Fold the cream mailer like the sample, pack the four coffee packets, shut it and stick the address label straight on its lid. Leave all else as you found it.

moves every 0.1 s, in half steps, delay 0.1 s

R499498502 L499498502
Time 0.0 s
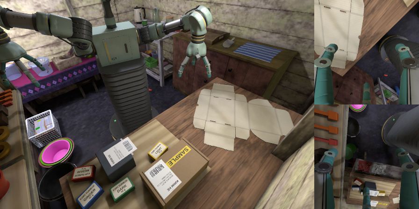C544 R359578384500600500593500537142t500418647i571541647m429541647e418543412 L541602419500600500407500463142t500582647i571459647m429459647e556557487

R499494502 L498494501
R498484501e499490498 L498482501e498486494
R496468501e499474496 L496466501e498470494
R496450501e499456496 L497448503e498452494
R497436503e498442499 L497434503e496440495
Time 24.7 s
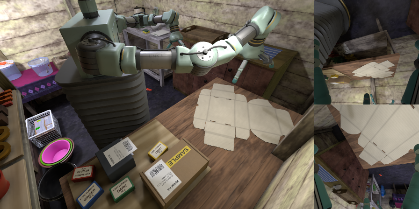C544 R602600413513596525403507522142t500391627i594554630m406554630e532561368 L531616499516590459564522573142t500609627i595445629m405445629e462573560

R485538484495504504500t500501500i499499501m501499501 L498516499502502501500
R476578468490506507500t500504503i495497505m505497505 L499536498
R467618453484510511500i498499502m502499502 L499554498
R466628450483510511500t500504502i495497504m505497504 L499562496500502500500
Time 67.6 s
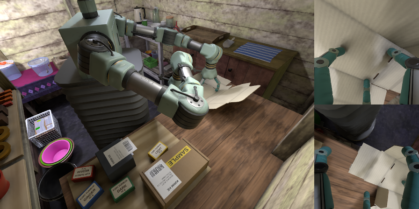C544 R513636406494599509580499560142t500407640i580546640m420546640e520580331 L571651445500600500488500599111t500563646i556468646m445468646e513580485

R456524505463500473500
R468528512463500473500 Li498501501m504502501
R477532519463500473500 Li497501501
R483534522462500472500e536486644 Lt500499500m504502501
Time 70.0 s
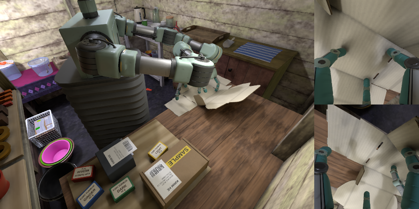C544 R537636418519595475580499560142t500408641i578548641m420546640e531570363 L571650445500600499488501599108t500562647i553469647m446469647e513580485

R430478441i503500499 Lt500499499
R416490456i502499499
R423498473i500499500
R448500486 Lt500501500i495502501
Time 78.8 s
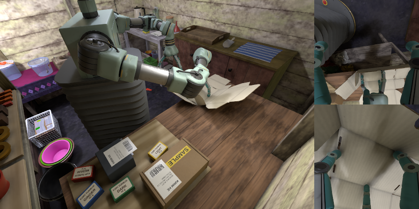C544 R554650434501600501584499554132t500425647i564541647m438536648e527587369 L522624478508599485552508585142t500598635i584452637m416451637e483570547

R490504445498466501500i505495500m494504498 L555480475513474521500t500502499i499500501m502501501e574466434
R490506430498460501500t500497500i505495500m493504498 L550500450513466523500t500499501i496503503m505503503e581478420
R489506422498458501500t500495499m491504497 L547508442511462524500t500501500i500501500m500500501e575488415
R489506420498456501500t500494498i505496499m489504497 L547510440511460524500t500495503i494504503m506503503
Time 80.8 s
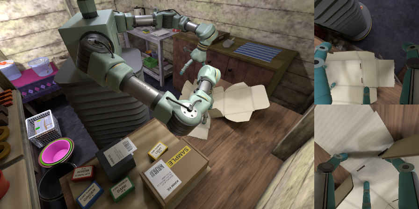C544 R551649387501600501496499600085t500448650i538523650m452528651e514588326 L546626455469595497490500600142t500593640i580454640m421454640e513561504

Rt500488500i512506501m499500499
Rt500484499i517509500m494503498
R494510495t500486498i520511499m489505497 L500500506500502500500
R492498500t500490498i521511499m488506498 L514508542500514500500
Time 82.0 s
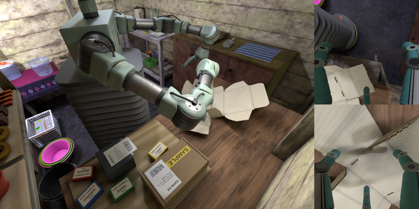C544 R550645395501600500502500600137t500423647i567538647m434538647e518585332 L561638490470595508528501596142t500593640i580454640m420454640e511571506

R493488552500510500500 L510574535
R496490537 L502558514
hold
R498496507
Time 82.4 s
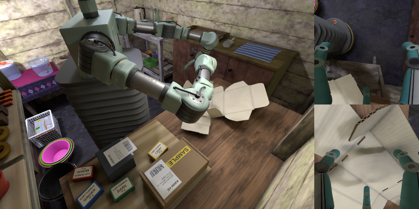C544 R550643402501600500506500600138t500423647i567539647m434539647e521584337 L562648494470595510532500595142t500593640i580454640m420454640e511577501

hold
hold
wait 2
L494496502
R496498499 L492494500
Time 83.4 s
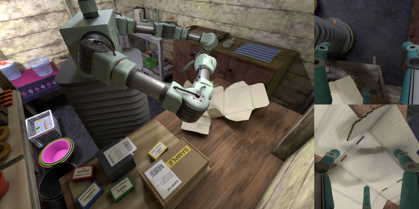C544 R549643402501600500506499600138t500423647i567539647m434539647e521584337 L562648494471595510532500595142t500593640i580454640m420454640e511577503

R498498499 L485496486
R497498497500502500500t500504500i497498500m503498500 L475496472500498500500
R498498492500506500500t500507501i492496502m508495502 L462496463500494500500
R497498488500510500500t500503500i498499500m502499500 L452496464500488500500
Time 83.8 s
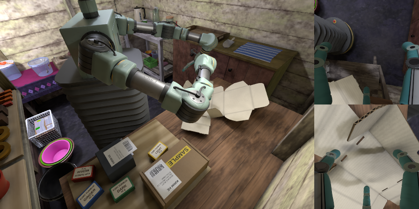C544 R549644401501600500507499600131t500426647i564537647m437537647e521584337 L560648491471595510531500595142t500593640i580454640m420454640e510577505

R495498483500514500500t500503500i497498500m503498500 L445498468500484500500
R494498481500516500500i499499499m501499499 L439498470498482501500
R494500479500518500500t500502499i498498499m502499499 L439498470498480501500
R496500478500518500500t500506499i497498499m503498499 L437496471498480501500
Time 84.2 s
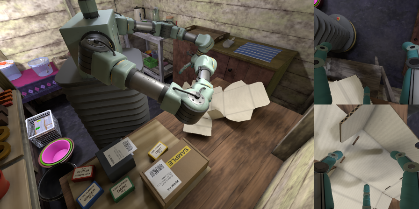C544 R549644399501600500515500599124t500430647i560535647m440535647e520584334 L551648486470595507522500597142t500593640i580454640m420455640e507577514

R496500478500516500500t500504500i497498500m503498500 L439496470500480500500
R496500478500516500500t500507500i496498500m504498500 L438496468500482500500
R496500478500516500500t500507500i495498500m505497500 L440498466500482500500
R496500478500518500500i492496500m508496500e490506486 L440498466498482501500m500499500
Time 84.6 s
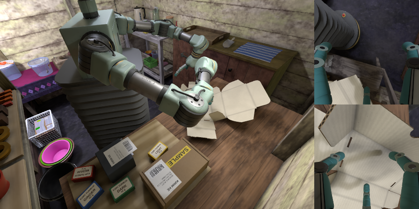C544 R548644395500600500524500597112t500437646i556532647m444532647e518583331 L542648481470595504512500599142t500593640i580454640m420454640e504577520

R496500478500518500500t500507500i496498500m504498500 L441498463498480501500
R496500478500518500500t500507500i496497500m504497500 L442496465499480502500
R493500477500516500500t500507500i496497500m504497500 L441498463501482502500
R494500479500516500500t500506500i492495500m508495500 L441498461501482502500
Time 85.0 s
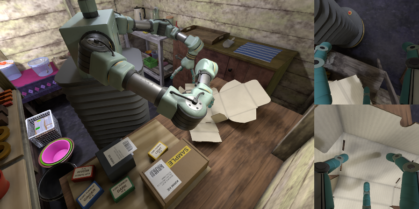C544 R548645392500600500533499594097t500446646i550529647m450529647e517584328 L533648475469595500501500600142t500593640i580454640m420454640e502577523

R492500479500516500500t500505500i496498500m505498500 L442498459500482500500
R492500479500516500500t500499500i496498500m505498500 L444496460498482501500m500499500
R494498485t500499500i496498500m503498500 L460498470
R495498491t500499500i499500500m501499500 L476498484498492501500
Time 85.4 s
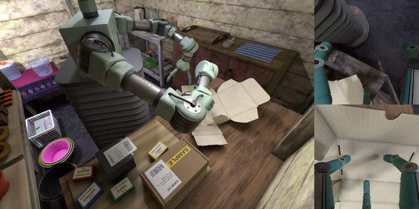C544 R547645389500600500541499591087t500448646i545526647m456526647e515583325 L525648469469595498492500600142t500593640i580454640m420454641e501577525

Rt500507500i493496500m507496500 L490498495
Rt500503500i499499500m501499500
Rt500506500i492495499m508496499 L498498501500500500500
Rt500499500i501501500m498501500
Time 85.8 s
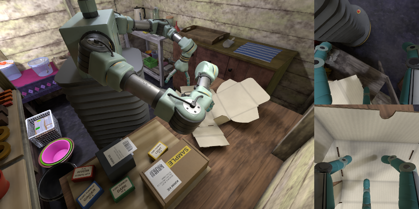C544 R547645388500600500541499591078t500452646i541523646m460523646e515583325 L524648468469595497490500600142t500593640i580454640m420453640e501577525

R496502495499502498500t500498500i502501500m497502500 L504490505500504500500
R495514483499504498500 L517480514500506500500m500501500
R493524475500506500500 L537468512500508500500
R491530471500506500500 L563460500
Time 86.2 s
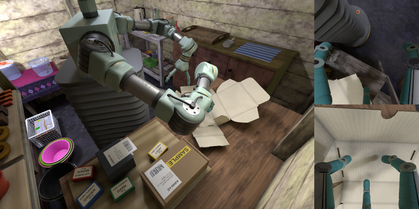C544 R547647386501600500543499590082t500451646i542524646m457525646e514584324 L526646469469595497493500600142t500593640i580454640m420454641e501576525

R493532477500506500500 L580460482
R495532485 L592466466
R498526492 L598480458m500499500
L600498451
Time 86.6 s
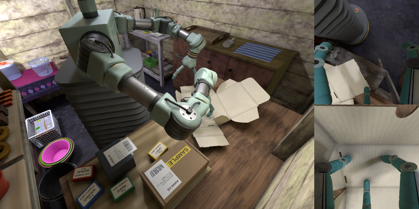C544 R546650384501600501545499589083t500451646i543524646m458525646e512586322 L540641466469595498494500600142t500593640i580454640m420454641e508572515

Ri500501501 L599512448
L596520444
Rt500500501m499499501 L581520451
L552514466
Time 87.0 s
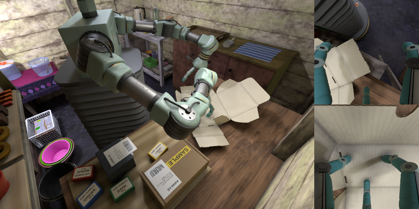C544 R547650384501600501545499589083t500450646i544524646m458525646e512586322 L555643458468595498494501600142t500593640i580454640m420453640e514574493

Ri499501502m498499501 L526508482
L509502495501500498500
Rt500499501 L502500499
Ri499502502
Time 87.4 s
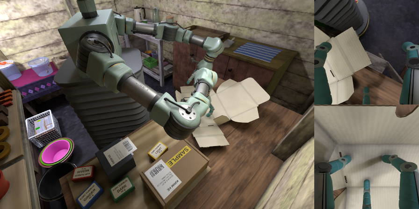C544 R547650384501600501545499589083t500450646i543524646m458525646e512586322 L559645456469595498494500600142t500593640i580454640m420453640e515575486

hold
Rm497499501
hold
L502500499
hold
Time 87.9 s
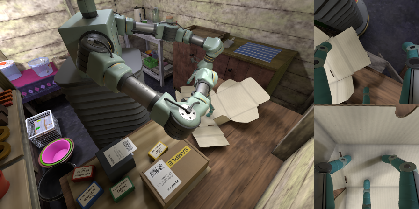C544 R547650384500600501545499589083t500450647i543524647m458525647e512586322 L559645456469595498494500600142t500593640i580454640m420453640e515575487

Ri500503501
hold
L498498501
Rm496500501
Ri500504501
L497496484
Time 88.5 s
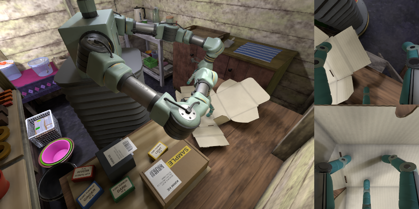C544 R547650384501600501545499589083t500450647i543524647m458525647e512586322 L559645456469595498494500600142t500593640i580454640m420453640e515575486

L495496462
L490492445
L486486439
Ri500504501m495500501 L476474449
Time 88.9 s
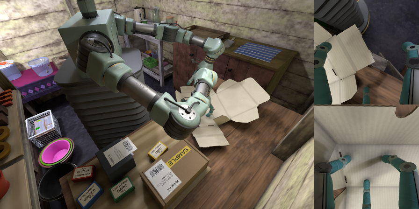C544 R546650384501600501545499589083t500450647i543524647m458525647e512586322 L558644450469595498494500600142t500593640i580454640m420453640e515574482

L468460464
Ri500504501 L458452477
L450450479
Ri500505501 L450456471
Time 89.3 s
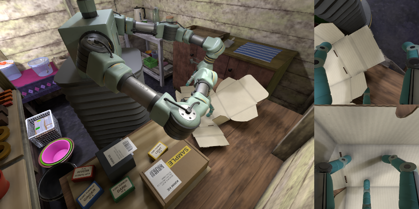C544 R546650384501600501545499589083t500451647i543524647m458525647e512586322 L554639444470595498494500600142t500593640i580454640m420454640e515571487

L451462460
L462474449
Rm495500500 L475482437
Rt500499500 L490494430
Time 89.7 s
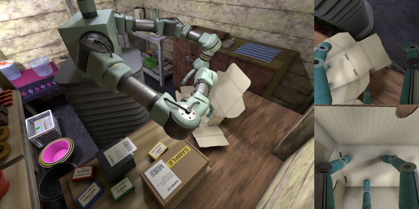C544 R546650384501600501545499589083t500451647i543524647m458525647e512586322 L547633439470595498494500600142t500593640i580454640m419455640e516568488

Rm494500500 L501504427m502498500
L510514428m502496499
L516522433m500494498
Ri501506501 L517528439m499488497
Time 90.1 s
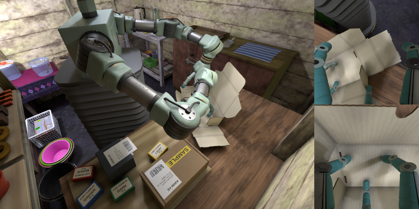C544 R546650384501600501545499589084t500450646i543524646m456524646e512586322 L548634429470595499492499600142t500593640i580454640m421467643e516569478

Rm497500500 L519530451m497486496
Rm497500501 L511512488m498489496
L493486525
Rt500498501m498499501 L485468561
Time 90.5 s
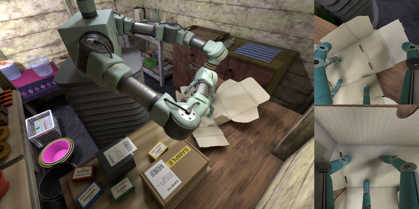C544 R546650384501600501545499589084t500451646i543526646m455526646e512586322 L550638422469595498494500600142t500593640i580454640m421451639e515571470

Rt500498501 L485464584m499497499
Rm499499501 L496480593e501482594
Rt500498501m499499501 L511496595m499504501
Rm500499501 L508508589502500491500m500506502
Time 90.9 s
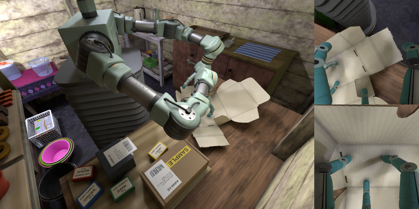C544 R547650384501600501545499589085t500451647i544525646m455525647e512586322 L548633434470595498494500600142t500593640i580454640m420447638e516568485

L490512584502500479500m500506502
Ri499504501 L469512578502500466500
Rm501499500 L457510573502500458500
L454514562501500456500
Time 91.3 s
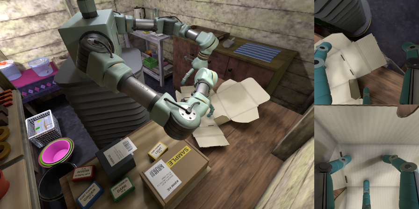C544 R547650384501600501545499589085t500451647i544525646m455525647e512586322 L547635447481598499494499600142t500593640i580454640m420453640e512568504

Rt500498500 L455518547501500454500
Rm502499500 L456524528501502456500
L458528513501502456500
L459532502501502456500
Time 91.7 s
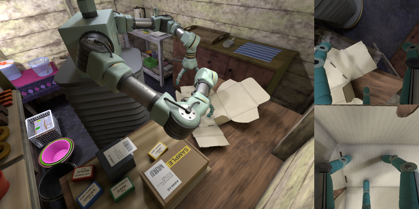C544 R547650384501600501545499589085t500450647i544525646m455525646e512586322 L541638455506600501494500600142t500593640i580454640m420453640e506571518

Rm503499501 L462536497501500454500
L470528496501500462500
Ri498505502
Rm504499501
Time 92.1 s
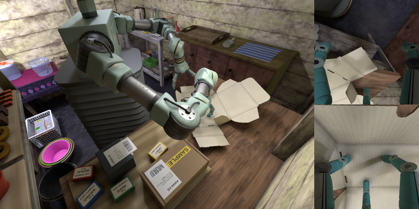C544 R547650384501600501545499589085t500450646i544525646m455525647e512586322 L536643455528596502495500600142t500593640i580454640m420453640e503577521

L498500499
Rt500498501m504499500
Ri498505501m505499500 L499498498500500500500
hold
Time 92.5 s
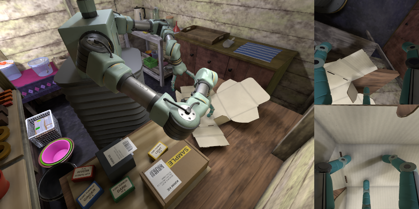C544 R547650384501600501545498589084t500450647i544525647m456525647e512586322 L535644455531595502495500600142t500593640i580454640m420453640e503577521

L502498493
L507498473
Ri497505501 L512496450
L522488439
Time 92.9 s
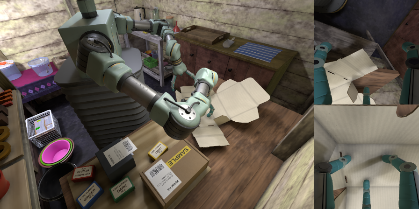C544 R547650384500600501545499589084t500450647i544525647m457525647e512586322 L536644453531595502494500600142t500593640i580454640m420453640e504577518

L530480441
L544468458
Rm504500500 L552460472
Rt500498500 L560456476
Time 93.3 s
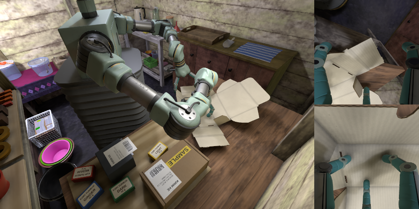C544 R547650384500600501545499589084t500450647i544525647m457525647e512586322 L541641445531595502495500600142t500593640i581455640m420453640e509574511

L559458466
L550464452
L536472437i499498500
Ri497506500 L518482428
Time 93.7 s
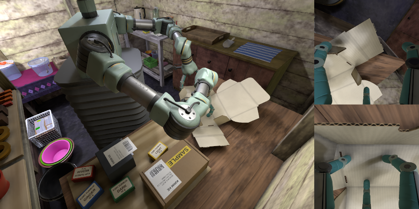C544 R547650384500600501545499589083t500450647i544525647m458525646e512586322 L550635439531595502495500600142t500593640i580455640m420453640e512570504

L501494425i499498500e515506431
Ri496506500 L489506426i499497500
L478516432i500497500
Ri496505501m503499501 L473524443
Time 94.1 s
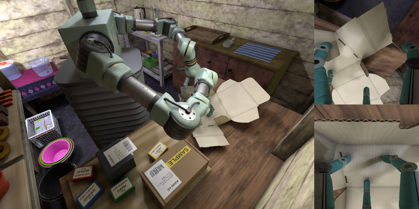C544 R547650384501600501545499589083t500450646i544525646m458525646e512586322 L550634428531595502495500600142t500593640i579455641m420453640e514571493

L477522463
Rm502499501 L494502500
L513480536
L516468568i501499499
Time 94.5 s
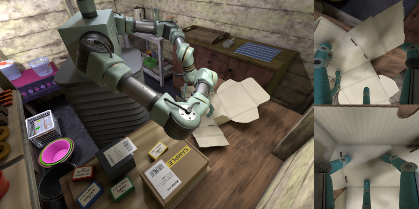C544 R547650384501600501545499589083t500451646i544525646m458525647e512586322 L547637423531595502495500600142t500593640i579453641m420453640e515572491

L507472588i502500499
Rt500498501i495505502 L488486593
L476496587i501501499
L476502561i500501500
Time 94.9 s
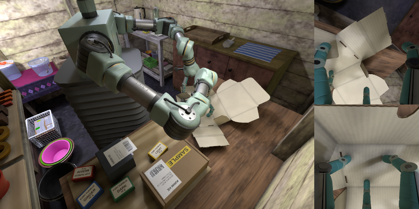C544 R547650384501600501545499589083t500450647i544525646m457525647e512586322 L548633436531595502495500600142t500593640i580453640m420453640e512569504

Ri495505501
Rm501499500
hold
hold
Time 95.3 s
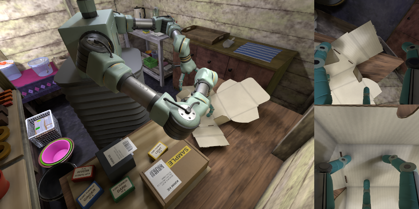C544 R547650384501600501545499590083t500450647i543525647m457525647e512586322 L546633441531595502495500600142t500593640i580453640m420453640e511569508

hold
L494502502t500501499i501500499m499500499
Rt500498500 L468524505495504497500t500503498i503499498m497499498
L434548509489510497500t500504497i504498497m496498497
L406570513484514494500t500506496i505497496m495497496
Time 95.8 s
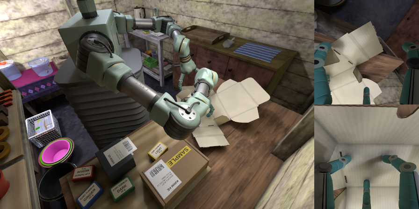C544 R547650384500600501545499590083t500450647i543525647m457525646e512586322 L544635442531595501495501600142t500594639i582453639m418453639e509572510

L392580515482516495500t500504497i503498497m497498497e443596567
L390582516482516495500t500506495i506497495m494497495
Ri495505500 L388582517482518495500t500502498i503498498m497498498
L390582516482518495500t500507494i507496495m493496495
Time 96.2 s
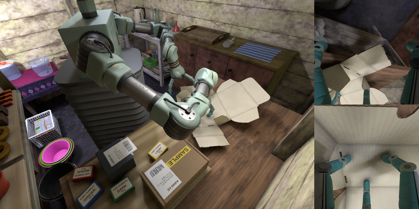C544 R547650384500600501544499590083t500450646i543525647m457525646e512586322 L528647444534594489504510599142t500601634i587450635m413450635e500587520

L391582513482518495500t500504497i504498498m496498498
L403586512484514494500t500507495i506496496m494497496
L419590509486512496500i504498497m496498497
L450600507
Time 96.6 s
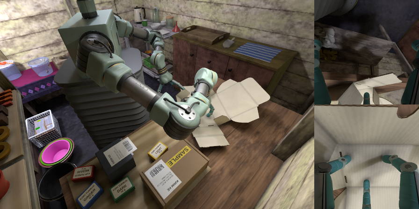C544 R547650384501600501544499590083t500450646i543525646m457525646e512586322 L511660445535591477513519597142t500607629i594446631m407446631e486601529

Rm501500501 L480600504t500501499
L515576502
Ri495505501 L540542503
L549504504
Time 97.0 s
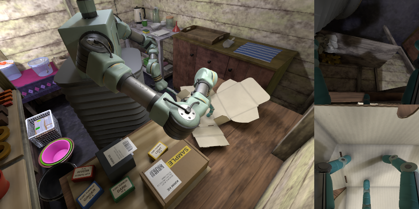C544 R547650384501600501544499590083t500450646i543525646m457525647e512586322 L508675446535590474516522596142t500609628i595446629m405446629e480607529

Rm500500501 L543478506
L526456505
Ri494504502 L513442500
L506436492
